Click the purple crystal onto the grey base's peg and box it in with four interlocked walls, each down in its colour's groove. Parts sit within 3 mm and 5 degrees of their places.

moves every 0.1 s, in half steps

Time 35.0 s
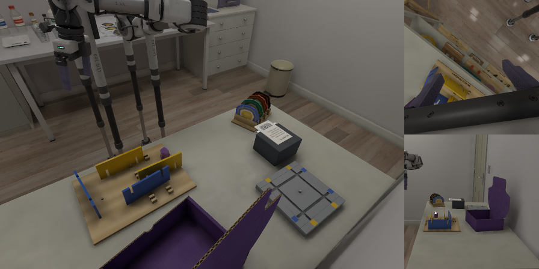C542 R406589410487599489506512599110e495548451

R500500500500500500460
R517506496499496504460
R541514488497488507460
R563522481497478514500
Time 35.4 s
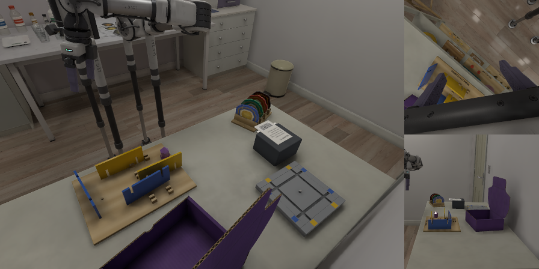C542 R411591408483598487500513599093e499550455

R575524477496472518460
R577524476493468519469
R577524476492468521500
R577524476494468521500
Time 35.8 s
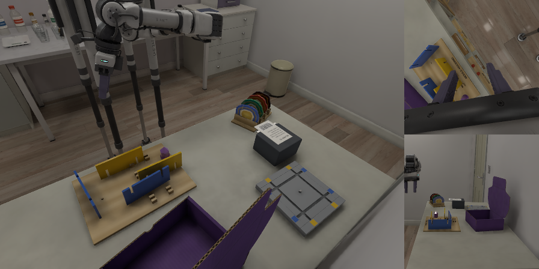C542 R428596403473594478475516596055e510561470

R577524476495468519500
R576524475493468519500
R576524475492468521500
R577524476492468521500
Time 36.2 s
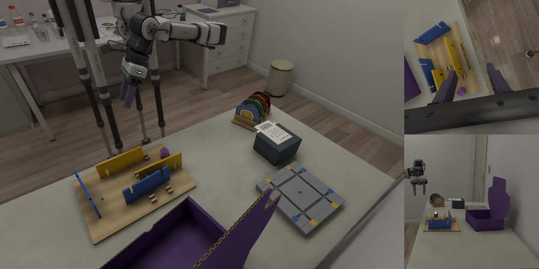C542 R444602397466588466451514586055e516573485

R577526476495468519500
R577528476495468519500
R578530474493468519500
R580534474493468519500
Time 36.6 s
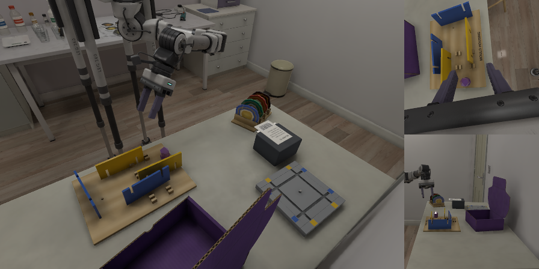C542 R461608392463580454430509571055e518584497

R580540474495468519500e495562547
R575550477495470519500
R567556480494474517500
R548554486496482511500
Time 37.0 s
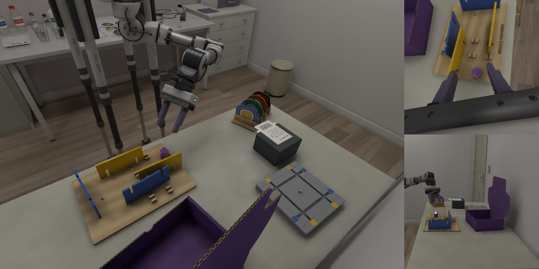C542 R476618387463573443417501555055e516597505

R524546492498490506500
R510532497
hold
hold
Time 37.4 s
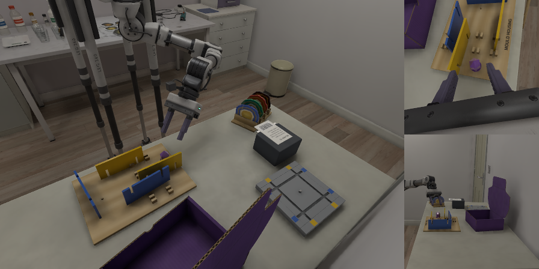C542 R478624386463572441415500553055e514602507

hold
hold
R498500495500488500491
R495500490500478500500
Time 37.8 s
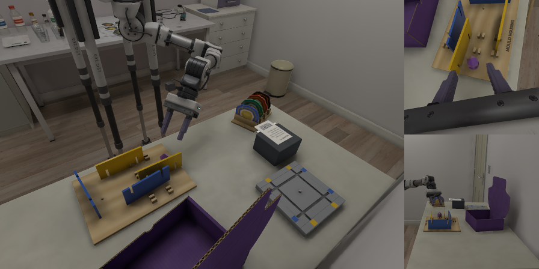C542 R478624386467572440412500548053e515601508

R495500485500470500500
R494500483500464500500
R494500483498460499500
R494500483498460499500
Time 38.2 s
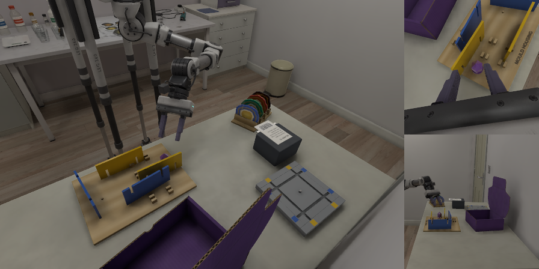C542 R477624382484572433403500523046e515600506

R496500483500462500500
R496502483500462500500e494514466
R495502485500460500500
R495502485500460500500
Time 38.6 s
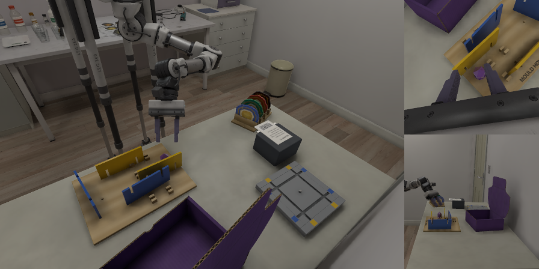C542 R476624379504572431400500495046e514603499

R495502485500462500500
R494504487500462500500
R494506487500462500500
R494510487501464498500
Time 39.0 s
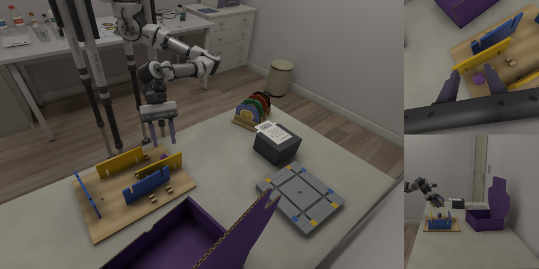C542 R474625376523572435406500467046e511604488

R495520490501470498500
R496530494500478500500
R497544497
R500552500500496500500
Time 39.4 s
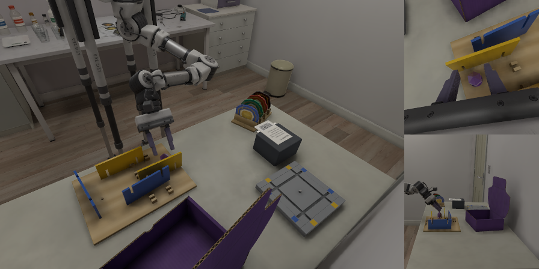C542 R474633374531572439411500455046e508608481

R500550500
R500542500
R500524500
hold
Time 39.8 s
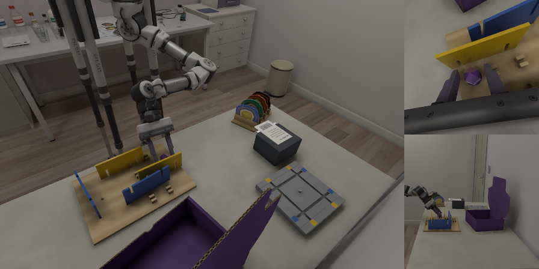C542 R474640374532572439411500455046e507612483

hold
R500500500
R500500500500500500460
R500500500500500500460
R500500500500500500460
R500500500500500500461
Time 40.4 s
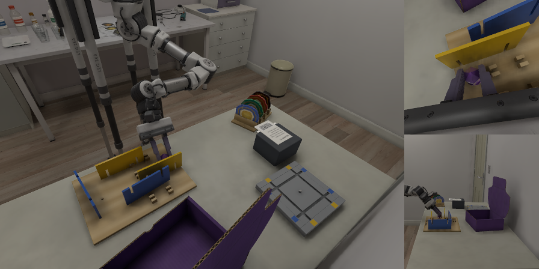C542 R474640374531572439411500455027e507612483

hold
hold
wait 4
R500472500
R502440501
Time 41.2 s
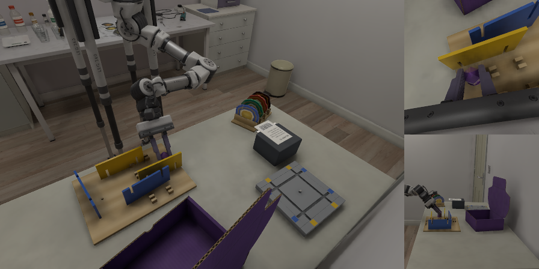C542 R474636374532572439411500454026e507611483

R504414501500496500500
R506404500498490499500
R508412501498480499500e507444460
R515428501496470499500e509424459
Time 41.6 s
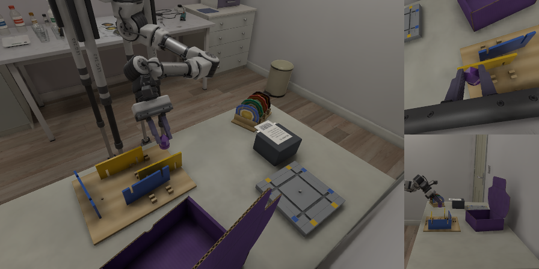C542 R475619375536572441415500448026e509602477

R516448502497468497500e511420466
R516466504497472497500e504434472
R511480504499478497500e501452479
R507488503498486499500e502466490
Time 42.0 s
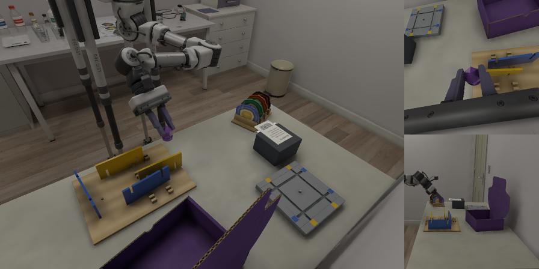C542 R478611375550570449428500431026e510587470

R503494503500492500500
hold
hold
hold
B502501500
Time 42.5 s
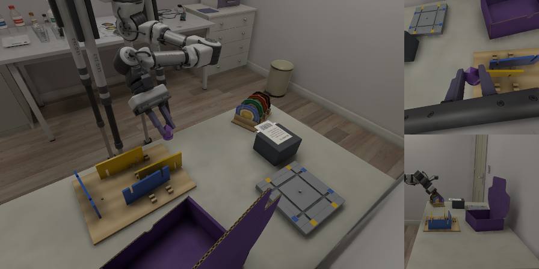C542 R479610376551570450430500429026e510585470

B508506500
B518512500
B527519500
B536524500
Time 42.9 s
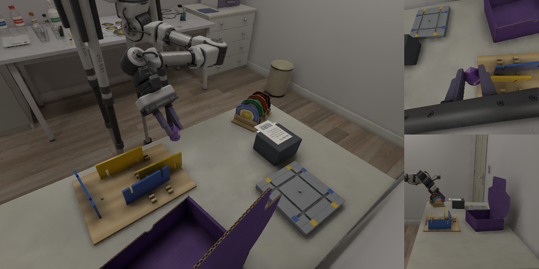C542 R484610375551570450430500429026e518585468

R503500499 B543529500
B548533500
B552536501
B554537501
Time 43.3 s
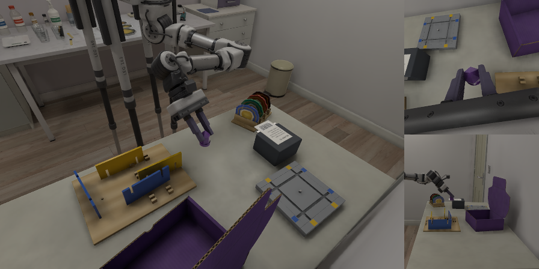C542 R511610369551570450430500429026e542585463

B555538500
B555537500
B553536500
B548533500
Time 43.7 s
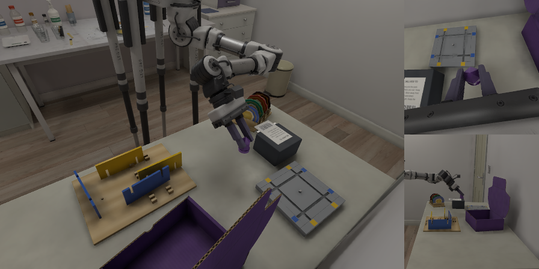C542 R539610363551570450430500429026e570585457

B542529500
B535524500
B528519500
B519513500
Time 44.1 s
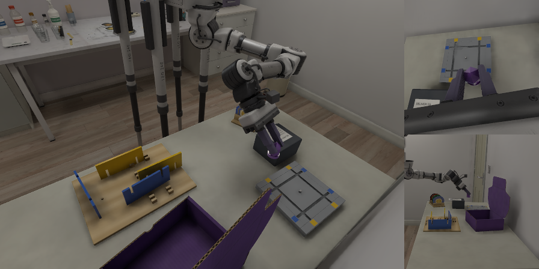C542 R558610359551570450430500429026e589585453

B510507501
hold
hold
hold
